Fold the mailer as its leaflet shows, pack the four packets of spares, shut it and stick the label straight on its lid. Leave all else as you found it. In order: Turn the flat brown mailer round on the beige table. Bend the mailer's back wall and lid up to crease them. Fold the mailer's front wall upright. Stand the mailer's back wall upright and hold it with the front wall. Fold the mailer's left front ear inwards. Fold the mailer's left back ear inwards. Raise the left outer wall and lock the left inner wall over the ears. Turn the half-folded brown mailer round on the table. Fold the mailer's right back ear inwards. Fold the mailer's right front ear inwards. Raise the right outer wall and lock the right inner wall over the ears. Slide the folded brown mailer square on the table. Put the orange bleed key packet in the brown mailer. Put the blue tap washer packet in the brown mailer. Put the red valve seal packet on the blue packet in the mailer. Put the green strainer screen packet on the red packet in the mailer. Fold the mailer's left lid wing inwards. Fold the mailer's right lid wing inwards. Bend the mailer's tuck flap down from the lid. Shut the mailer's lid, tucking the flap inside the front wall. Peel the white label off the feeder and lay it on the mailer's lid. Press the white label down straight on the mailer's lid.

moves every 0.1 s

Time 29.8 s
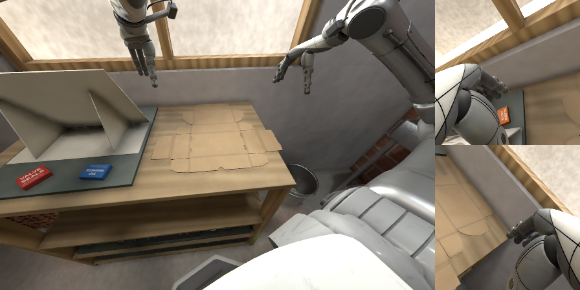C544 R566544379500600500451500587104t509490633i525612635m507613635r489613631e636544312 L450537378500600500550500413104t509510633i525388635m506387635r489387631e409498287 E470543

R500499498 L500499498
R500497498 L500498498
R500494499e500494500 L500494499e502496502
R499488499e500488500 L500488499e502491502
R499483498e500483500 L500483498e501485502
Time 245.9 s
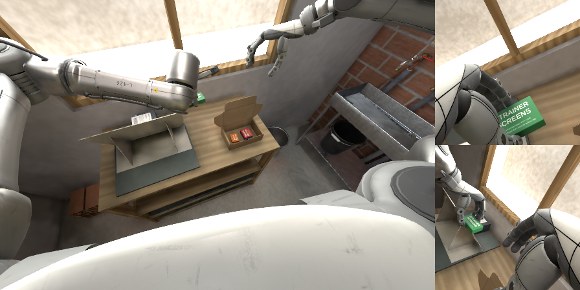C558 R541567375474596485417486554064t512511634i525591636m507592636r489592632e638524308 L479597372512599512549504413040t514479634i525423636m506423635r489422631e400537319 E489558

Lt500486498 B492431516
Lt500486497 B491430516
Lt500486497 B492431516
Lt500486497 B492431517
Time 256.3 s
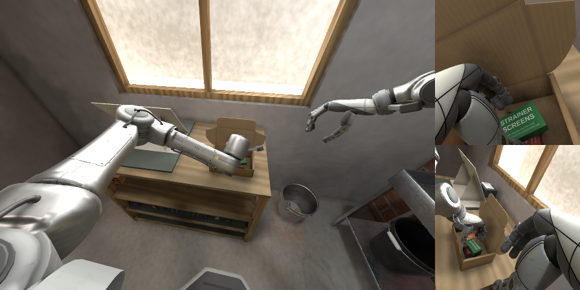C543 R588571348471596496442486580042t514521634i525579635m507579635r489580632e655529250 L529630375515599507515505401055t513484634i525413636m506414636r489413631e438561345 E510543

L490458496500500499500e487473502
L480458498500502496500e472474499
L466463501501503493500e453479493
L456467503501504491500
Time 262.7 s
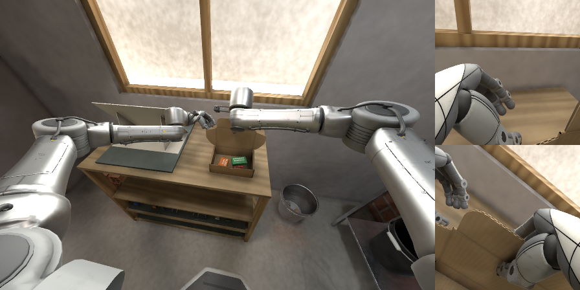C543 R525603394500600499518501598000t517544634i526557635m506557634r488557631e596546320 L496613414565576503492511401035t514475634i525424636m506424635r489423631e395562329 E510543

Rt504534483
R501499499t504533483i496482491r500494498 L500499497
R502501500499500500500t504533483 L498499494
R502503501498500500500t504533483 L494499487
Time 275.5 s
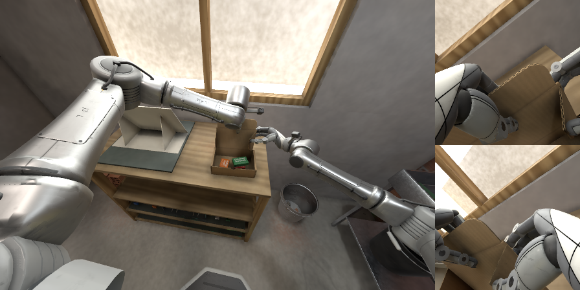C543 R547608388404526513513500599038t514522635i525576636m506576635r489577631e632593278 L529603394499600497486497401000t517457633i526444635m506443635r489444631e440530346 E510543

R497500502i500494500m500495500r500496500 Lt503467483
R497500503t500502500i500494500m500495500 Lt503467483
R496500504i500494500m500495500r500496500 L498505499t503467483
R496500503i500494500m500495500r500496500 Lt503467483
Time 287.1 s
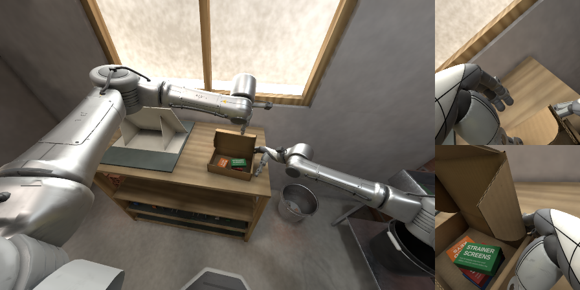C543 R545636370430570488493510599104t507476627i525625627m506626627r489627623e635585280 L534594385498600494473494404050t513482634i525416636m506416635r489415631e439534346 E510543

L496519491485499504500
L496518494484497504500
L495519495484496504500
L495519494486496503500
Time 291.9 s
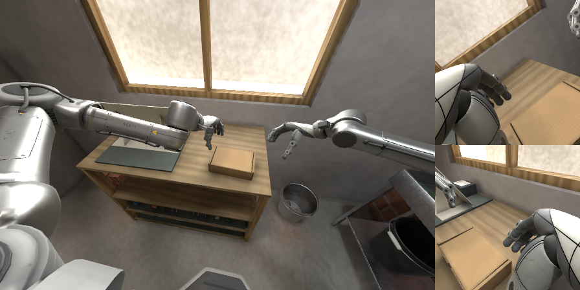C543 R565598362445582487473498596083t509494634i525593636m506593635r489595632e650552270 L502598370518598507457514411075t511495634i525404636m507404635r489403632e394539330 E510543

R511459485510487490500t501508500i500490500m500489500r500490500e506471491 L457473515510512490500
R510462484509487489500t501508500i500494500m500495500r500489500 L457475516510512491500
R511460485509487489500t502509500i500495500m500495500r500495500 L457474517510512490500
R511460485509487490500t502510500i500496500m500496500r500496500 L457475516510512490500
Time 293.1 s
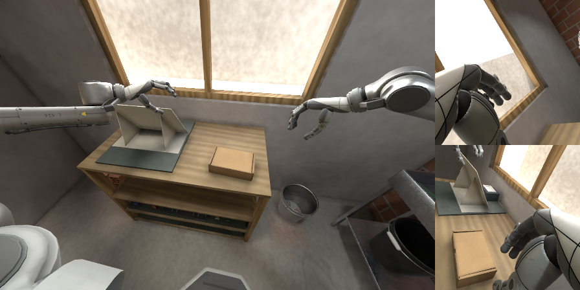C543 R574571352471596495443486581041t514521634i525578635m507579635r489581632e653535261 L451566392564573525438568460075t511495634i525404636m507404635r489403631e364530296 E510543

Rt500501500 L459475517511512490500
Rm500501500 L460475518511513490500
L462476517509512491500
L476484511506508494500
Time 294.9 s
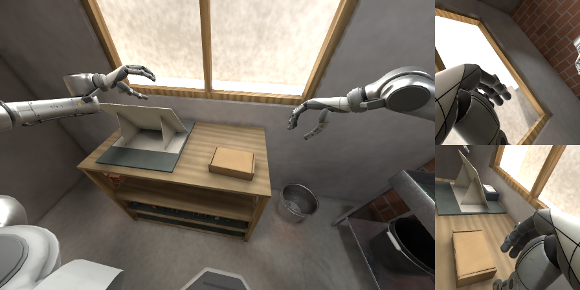C543 R574571352471596495443486581041t514522634i525580635m507580635r489581632e653535261 L433554401579557522445582485075t511495634i525404636m507404635r489403632e369535304 E510543

Lt498512500i493489500m499541468r499547474
Lt498512499i493491499m501537457r500546454
Li496493499m502519465r502527454
Lr501507469
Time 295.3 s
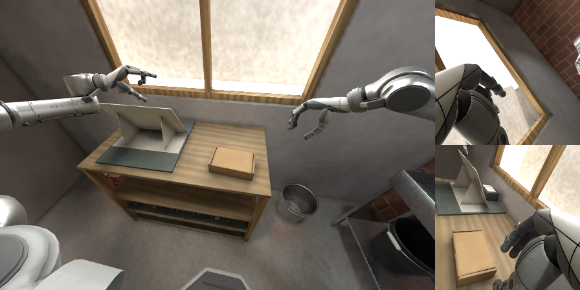C543 R574571352471596495443486581041t514522634i525580635m507580635r489581632e653535261 L433554401579557522445582485072t509509633i517390635m506452590r489455586e369535304 E510543

Lm500502492
Lt500501500m500500494r500500494
Lm500500496
hold
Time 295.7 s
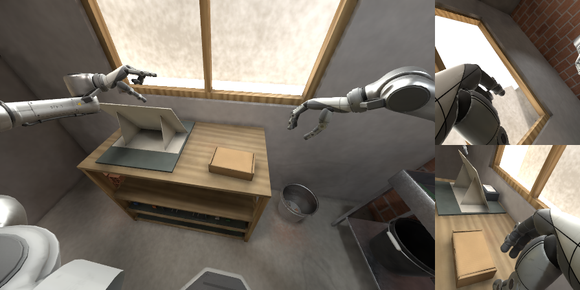C543 R574571352471596495443486581041t514522634i525580635m507580635r489581632e653535261 L433554401579557522445582485074t509510633i517388634m507453581r489456572e368535304 E510543

L501494498t500498500i499506501
L501478498t501495501i500509501
L501464498t501492501i500511501
L501472498t502491500i500510500
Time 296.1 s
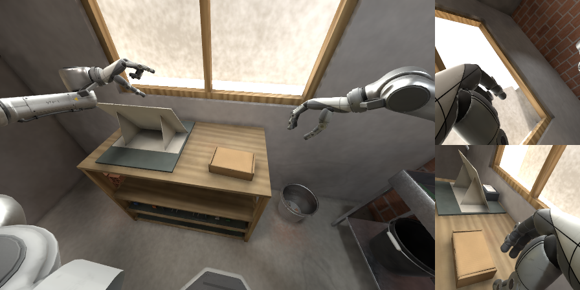C543 R574571352471596495443487581041t514522634i525580635m507580635r489581632e653535261 L433549401579557522445582485066t509506634i516396635m507453580r489456572e369533304 E510543

Lt502490500i500510500
L500498499t502490500i500510500
Lt502490500i500510500
L500499499t502490500i500511500
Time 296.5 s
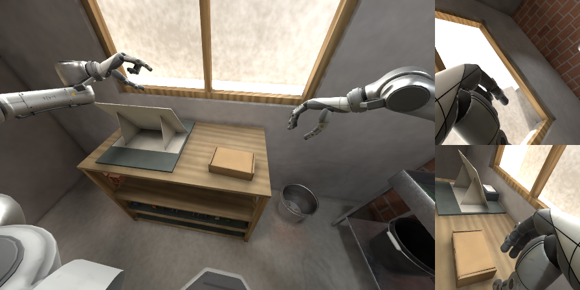C543 R574571352471596495443486581041t514522634i525580635m507580635r489581632e653535261 L433544401579558522444582485046t511493634i516409636m507453580r489456572e369532304 E510543

Lt502490500i500511500
Lt502490500i500511500
Lt502491500i500511500
Lt501492500i500506500 B500502499
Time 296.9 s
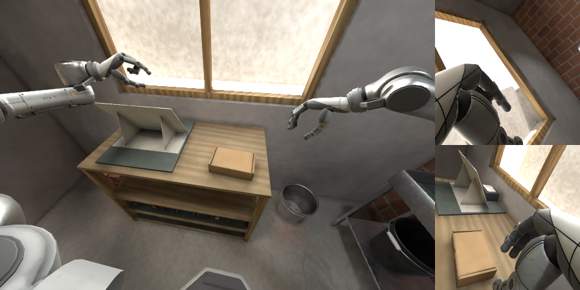C543 R574571352471596495443486581041t514522634i525580635m507580635r489581632e653535261 L433544401579557522445582485024t514479634i517425636m507453580r489456572e369532304 E510543

Lt501492500i500505499 B500507497
Lt502491500 B501515494
Lt500497499i501508498m500500499r500500499 B501523492
R497499500500500499500 Lt500502500i500499500m500499500 B501530489
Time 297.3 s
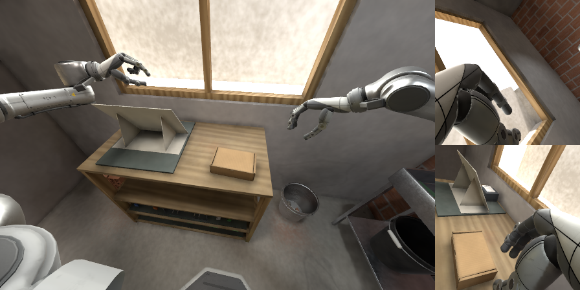C543 R574571352470595495443486581041t514522634i525580635m507580635r489581632e651536261 L433544401579558522444582485013t515470634i517430635m507453580r489456572e366532305 E510543

Lt500500501i499499501m500500501 B501536487
Lt500495500i500502500m500500501 B502542485
Lt502480494i503518494m500500497r500500498 B502548482
R499499499 Lt500498500i499500500m500500499r500500501 B503554480
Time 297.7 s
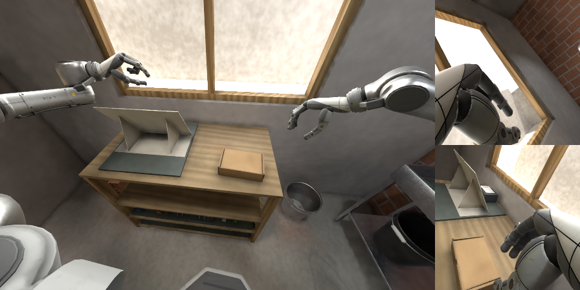C543 R574571352471596495443487581041t514522634i525580635m507580635r489581632e653535261 L433544401579558522444582485003t516464633i518437633m507453580r489456570e368532304 E510543

Li498493502m500500501 B503559478
Li498490503 B503563477
B503566475
B504570474
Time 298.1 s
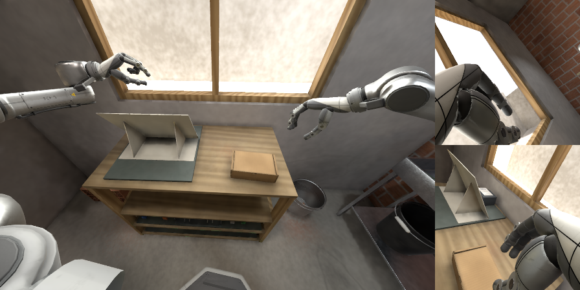C543 R574571352471596495443487581041t514522634i525580635m507580635r489581632e653535261 L433544401579558522444582485009t516468634i517431635m507453581r489456572e368532304 E510543

B504572474
B504574473
B504575472
B505576472
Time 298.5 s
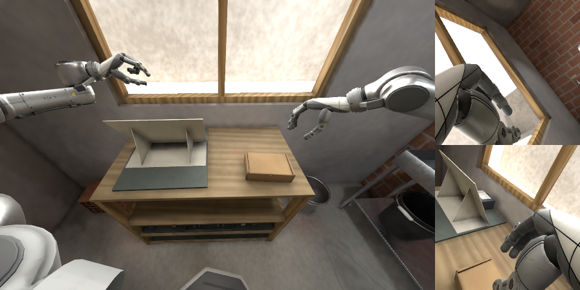C543 R574571352471596495443487581041t514522634i525580635m507580635r489581632e650535261 L433544401579558522444582485010t516468634i517431635m507453581r489456572e366532306 E510543

B505574473
B504572473
B503570474
B503568475
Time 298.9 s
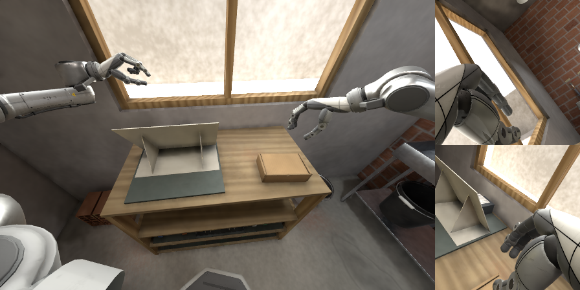C543 R574571352472596495443487581041t514522634i525580635m507580635r489581632e651535260 L433544401579557522445582485010t516468634i517431635m507453581r489456572e366532305 E510543

B504565476
B504561477
B503556479
B502551481
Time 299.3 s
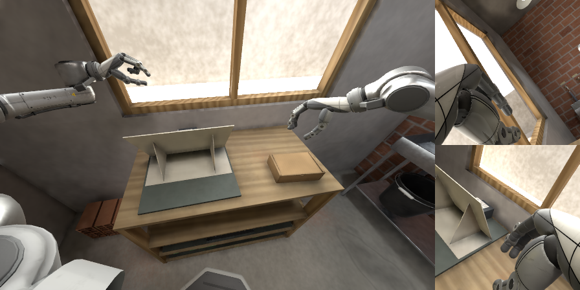C543 R574571352472596495443487581041t514522634i525580635m507580635r489581632e654535261 L433544401579557522445582485010t516468634i517431635m507453581r489456572e369532304 E510543

B502545484
L502497497500500500500 B502539486
B501532488
B501525490
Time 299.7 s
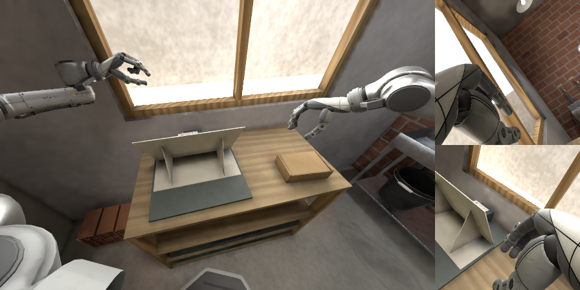C543 R575571352472596495443487581041t514522634i525580635m507580635r489581632e654535261 L433544401579557522445582485010t516468634i517431635m507453581r489456572e369532304 E510543

B501518493
B501511496
hold
hold
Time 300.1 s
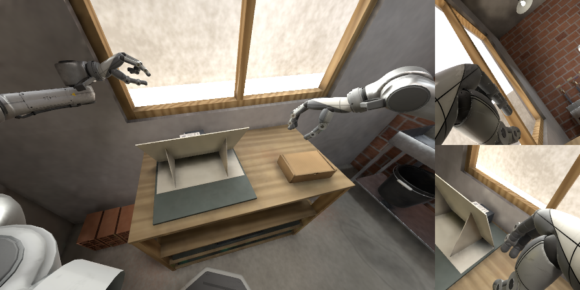C543 R575571352472596495443487581041t514522634i525580635m507580635r489581632e654535261 L433544401579557522445582485010t516468634i517431635m507453581r489456572e369532303 E510543

hold
hold
hold
hold
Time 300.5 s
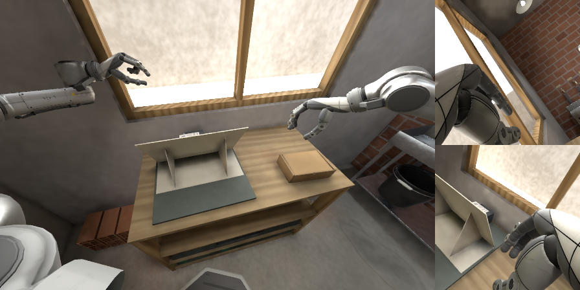C543 R574571352471596495443487581041t514522634i525580635m507580635r489581632e653535261 L433544401579557522445582485010t516468634i517431635m507453581r489456572e368532304 E510543

hold
hold
hold
E511493
E530479
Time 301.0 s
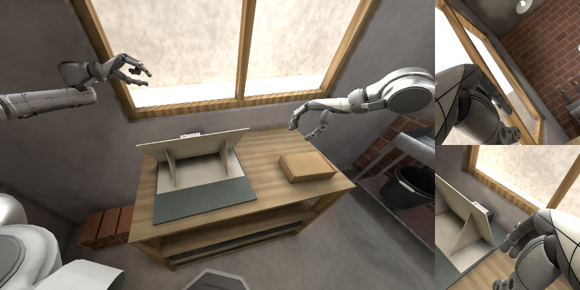C542 R576572350471596496444487582041t514522634i525580635m507580635r489581632e654536258 L436544402579557520444582486010t516468634i517431635m507453581r489456572e370532306 E511542

E548466
E548466
hold
hold
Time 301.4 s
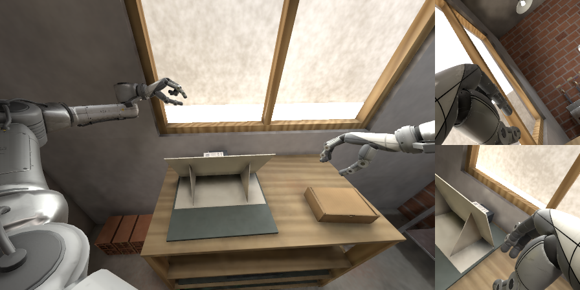C535 R596574334471596501459487590041t514522634i525580635m507580635r489581632e656538230 L466547409582557506443582496010t516468634i517431635m507453581r489456572e385535326 E521535

hold
hold
hold
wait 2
L503522499
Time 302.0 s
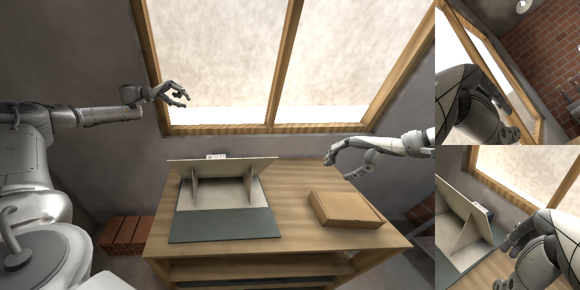C535 R597574333471596501460487591041t514522634i525580635m507580635r489581632e656538228 L468547410582557505443582496010t516468634i517431635m507453581r489456572e386535327 E522535

L506546499500500501500
L508559500
L508558500500500502500
L508557499
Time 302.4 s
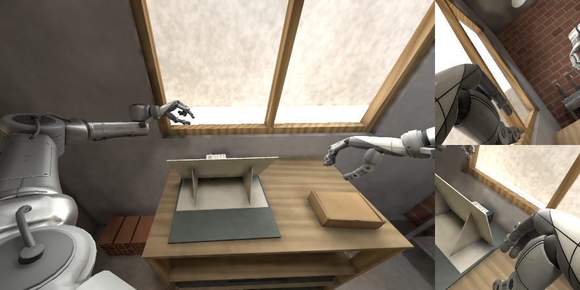C535 R597574333471596501460487591041t514522634i525580635m507580635r489581632e656538228 L471568410581559505442581496010t516468634i517431635m507453581r489456572e387544330 E522535

L507557499500500502500e510525512
L507557499e513526511
L508556499500500502500
L508557499
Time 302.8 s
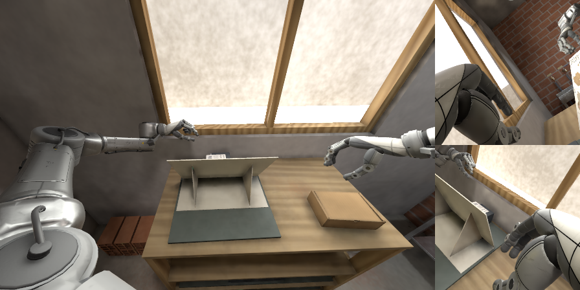C535 R597574333471596501460487591041t514522634i525580635m507580635r489581632e656538228 L474595410580560505440580496010t516468634i517431635m507453581r489456572e391554333 E522535

L508557499500500502500
L507554499
L506550499
L505547499
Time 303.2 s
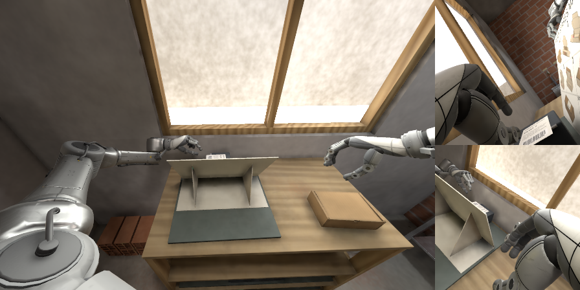C535 R597574333471596501460487591041t514522634i525580635m507580635r489581632e656538228 L477618410579561504439579496010t516468634i517431635m507453581r489456572e398568336 E522535

L505540499501500501500e521526507
L503525499
hold
hold
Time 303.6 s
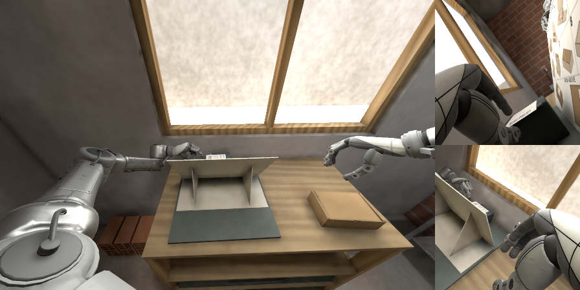C535 R597574333471596501460487591041t514522634i525580635m507580635r489581632e656538228 L478627410579561505439579497010t516468634i517431635m507453581r489456572e403575337 E522535

hold
hold
hold
L499498499
hold
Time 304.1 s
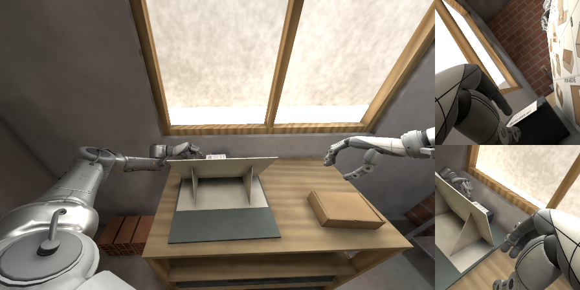C535 R597574333471596501460487591041t514522634i525580635m507580635r489581632e656538228 L478627410579562505438579497010t516468634i517431635m507453581r489456572e402575337 E522535

hold
hold
L510503499
L519508499
L524508499
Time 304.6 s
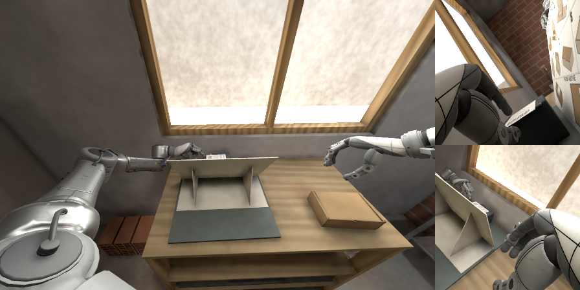C535 R597574333471596501460487591041t514522634i525580635m507580635r489581632e656538228 L481628411579562505438579497010t516468634i517431635m507453581r489456572e405577338 E522535

L521504499
L519501499
L517499499
L511498499
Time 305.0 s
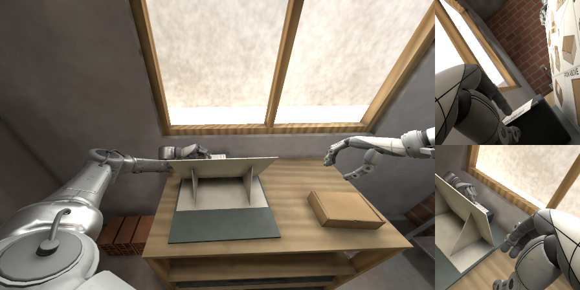C535 R597574333471596501460487591041t514522634i525580635m507580635r489581632e656538228 L489630411579562505438579497010t516468634i517431635m507453581r489456572e408578340 E522535

hold
hold
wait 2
Lt501497500i500501500
Lt501494500i500504500
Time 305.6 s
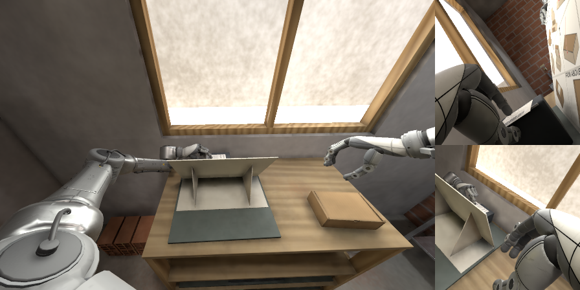C535 R597574333471596501460487591041t514522634i525580635m507580635r489581632e656538228 L490630411579562505438579497009t516467634i517431635m507453581r489456572e408578340 E522535

hold
Lt501495500i501504500
Lt501496500i501504500
Lt501496500i501504500
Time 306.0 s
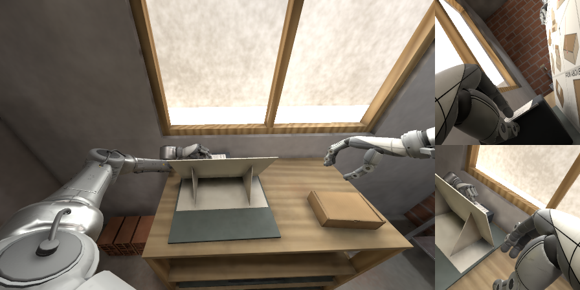C535 R597574333471596501460487591041t514522634i525580635m507580635r489581632e656538228 L490630411579562505438579497000t517461634i517436635m507453581r489456572e408578340 E522535

Lt501496500i500504500
Lt501496500i500505500
Lt500499500i500501500
Lt501491497i502511496m500500498r500500498
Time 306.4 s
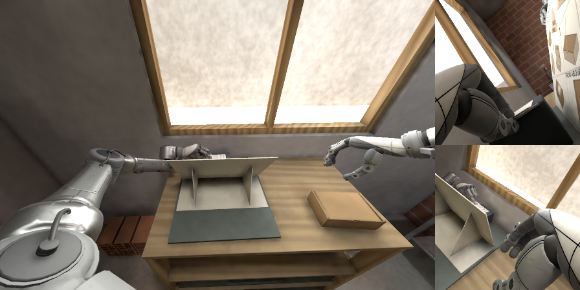C535 R597574333471596501460487591041t514522634i525580635m507580635r489581632e656538228 L490629411579562505438579497000t517458635i517439636m507453581r489456572e408578340 E522535

L500500499t502480492i504521491m500500496r500500497
Lt503474488i505528486r500500497
Lt502478489m500500497r500500497
Lt502479490m500500497r500500497
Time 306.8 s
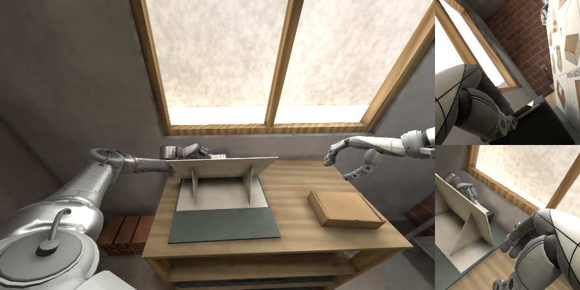C535 R597574333471596501460487591041t514522634i525580635m507580635r489581632e656538228 L490629411579561505439579497000t518453633i519440635m507453576r489456568e408578340 E522535

Lt502480490i504526487m500500497r500500497
Lt501480490m500500497r500499497
Lt502480490i505526487m500500497r500499497
Lt502480490m500500497r500499497
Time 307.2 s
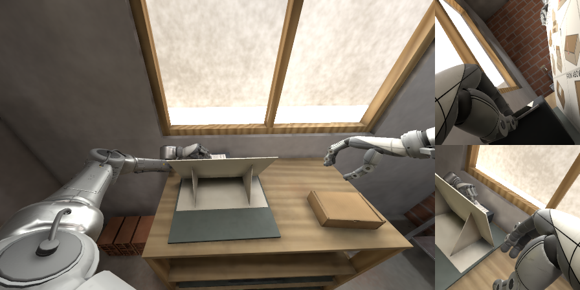C535 R597574333471596501460487591041t514522634i525580635m507580635r489581632e656538229 L491629411579561505439579497000t518453633i518441635m507453573r489456564e408579340 E522535

Lt501479490m500500497r500499497
L498497499t501479490m500500497
L497492498t501479490m500499497r500499498
L495484498t501479491r500499499
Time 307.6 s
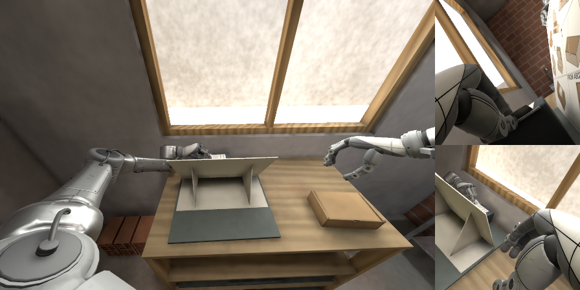C535 R597574333471596501460487591041t514522634i525580635m507580635r489581632e656538228 L491628411579561505439579497000t518453632i518442635m507452569r489454561e407578340 E522535

L493476498t501480491
L494467498t501481491i505525487
L495462499t501481491
L495457499t500481491
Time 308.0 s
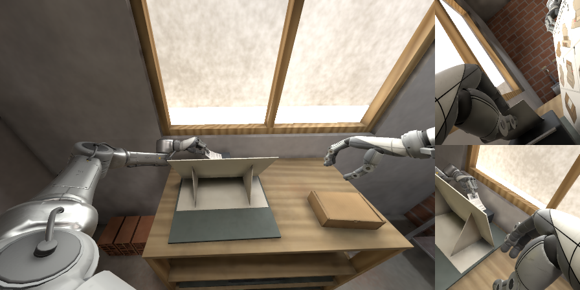C535 R597574333471596501460487591041t514522634i525580635m507580635r489581632e656538228 L488616411578562505438579497000t518452632i518442635m507451568r489454560e402570339 E522535

L494455498t500481491e488473498
L492450498t500481491e488469497
L489448498t500481491e489470497
L488444498t500481492e489470495
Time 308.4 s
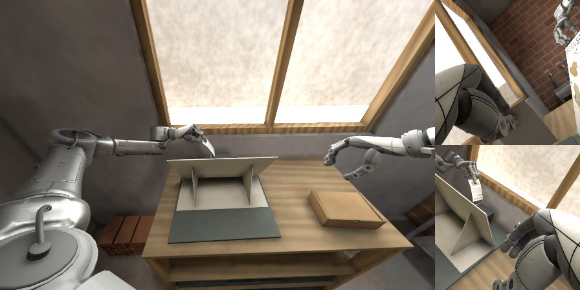C535 R597574333471596501460487591041t514522634i525580635m507580635r489581632e656538228 L485596410578562505438579497000t518452632i518442635m507451568r489454560e395557336 E522535

L487442498t500481492
L486441498t500481492
L486441498t500481491
L486440498t500481491i505526487
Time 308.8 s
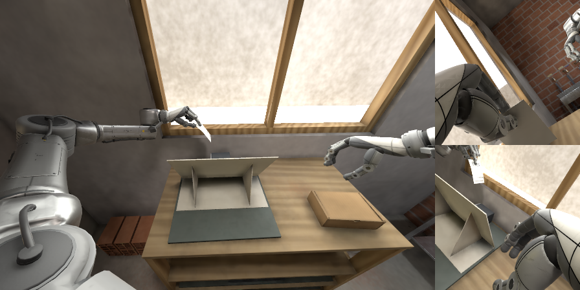C535 R597574333471596501460487591041t514522634i525580635m507580635r489581632e656538228 L480576410578562505438578497000t518452633i518442635m507451568r489454560e390544333 E522535

L487441497t500481491
L486441497t500481491
L487445497t500481491e500478497
L492464498t500481491
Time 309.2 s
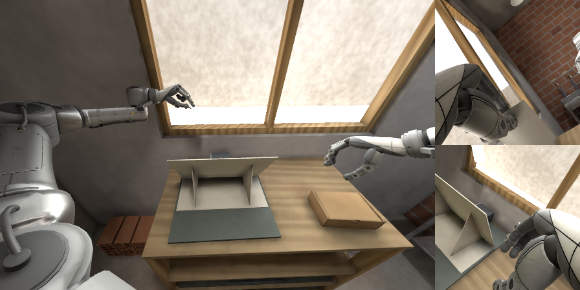C535 R597574333471596501460487591041t514522634i525580635m507580635r489581632e656538228 L474552410578562505438579497000t518452632i518442635m507451568r489454560e388534329 E522535

L498486499t500481491
Lt500481491
Lt500481491
L500500498t499481491
